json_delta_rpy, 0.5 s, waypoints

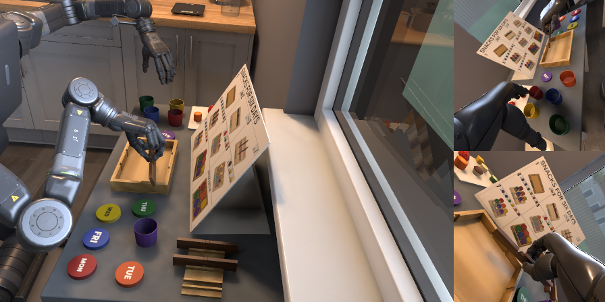R 479 -63 93, 31 -24 -92, 94 21 27, 3, tips 16 41 124, 21 59 124, 4 58 122, -10 40 66, -21 39 60. L 441 349 142, 0 0 -100, -65 76 0, 96, tips 15 12 123, 21 -106 124, 4 -106 125, -13 -107 122, -28 -104 102. Base. Camera 597 -821 641, 8 82 -56, 100 -5 8

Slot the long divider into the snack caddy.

{"right": {"position": {"x": -22.6, "y": 52.5, "z": -8.1}, "rotation": {"roll": 1.7, "pitch": -1.3, "yaw": -10.8}, "grip": 0.00, "thumb": {"thumb_x": 0.8, "thumb_y": 12.3, "thumb_z": -4.5}, "index": {"index_x": -0.3, "index_y": -5.6, "index_z": -2.0}, "middle": {"middle_x": 0.4, "middle_y": -5.2, "middle_z": -2.5}, "ring": {"ring_x": -0.1, "ring_y": 0.1, "ring_z": 0.0}, "little": {"little_x": 0.4, "little_y": 0.1, "little_z": 0.1}}, "left": {"position": {"x": 0.1, "y": -0.4, "z": 0.2}}, "base": {"forward": 0.0, "left": 0.1, "turn_left": 0.0}}
